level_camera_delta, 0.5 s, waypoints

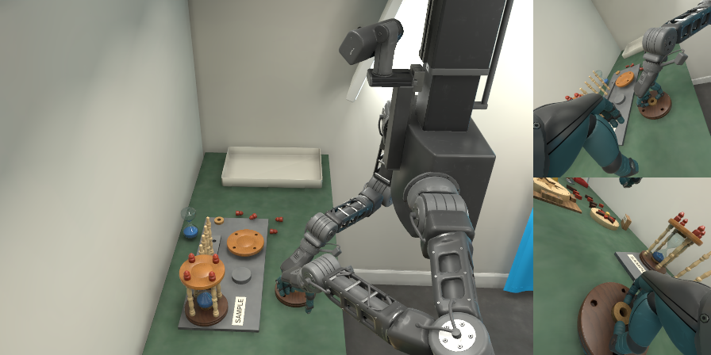R 74 1171 1107, -1 100 0, -87 -1 -50, 19, tips 17 24 106, 17 70 107, 6 45 63, -10 42 56. L 73 1008 915, 0 100 1, 53 1 -85, 66, tips 15 -7 124, 21 -87 126, 4 -88 125, -12 -88 122. Base. Camera 1184, -1 56 83, 100 1 0

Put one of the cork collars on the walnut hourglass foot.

R500498500500500500503t500496501i500503500m500500500r500500500 L500500500500499500501t500501500i501500500m500500500r500500500 B500500500
